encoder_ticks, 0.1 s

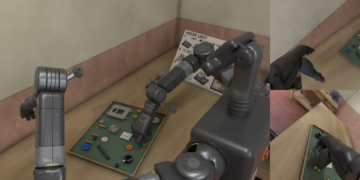R joints 98 36 -112 115 98 -35 -18, 360 -19 34, 0 0 -100, 0 100 0, 11, tips 18 29 106, 18 65 108, 6 44 74, -10 40 66, -21 39 59. L joints 89 58 -43 101 72 -104 33, 480 334 325, 0 0 -100, -100 0 0, 96, tips 15 12 123, 21 -106 124, 4 -106 125, -13 -107 122, -28 -104 102. Torso joints 288. Base. Camera -129 634 845, 53 -65 -55, -78 -63 -1
3167,2458,775,3358,3161,1644,1839,11,18,29,106,18,65,108,6,44,74,-10,40,66,-21,39,59,3064,2703,1557,3202,2866,860,2423,96,15,12,123,21,-106,124,4,-106,125,-13,-107,122,-28,-104,102,288,0,0,2048

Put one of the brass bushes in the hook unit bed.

3167,2462,775,3359,3163,1643,1835,11,18,29,107,18,65,108,6,44,74,-10,41,66,-21,39,59,3064,2703,1557,3202,2865,860,2423,96,15,12,123,21,-106,124,4,-106,125,-13,-107,122,-28,-104,102,288,0,0,2048
